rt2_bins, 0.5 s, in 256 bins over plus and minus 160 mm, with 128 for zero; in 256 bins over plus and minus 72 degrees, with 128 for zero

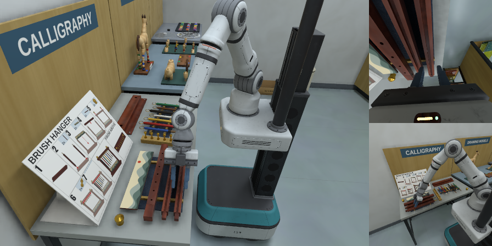R 333 511 69, 0 49 -87, -100 -1 0, 33. Base. Camera 286 1047 687, 6 -83 -56, -100 -8 2

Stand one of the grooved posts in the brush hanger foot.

0 128 129 121 128 128 128 180 128 128 128
